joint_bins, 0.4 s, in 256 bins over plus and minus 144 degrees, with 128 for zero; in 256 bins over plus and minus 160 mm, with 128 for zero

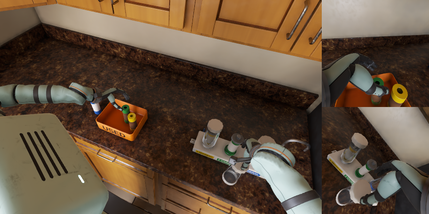R joints 68 100 -54 124 99 -69 62, 460 -337 179, 1 0 -100, 99 13 1, 68, tips 12 -1 104, 18 80 105, 3 80 105. L joints 58 87 -58 124 64 -35 110, 497 185 141, 14 -70 -70, -98 -20 1, 56, tips 12 -4 104, 17 -73 105, 3 -74 105. Torso joints 273. Base. Camera 78 -210 777, 57 29 -77, 46 -89 1

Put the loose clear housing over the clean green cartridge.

126 130 128 130 127 131 127 217 128 128 128 128 128 128 128 128 128 128 128 128 128 128 128 128 177 128 128 128 128 128 128 128 128 128 128 128 128 128
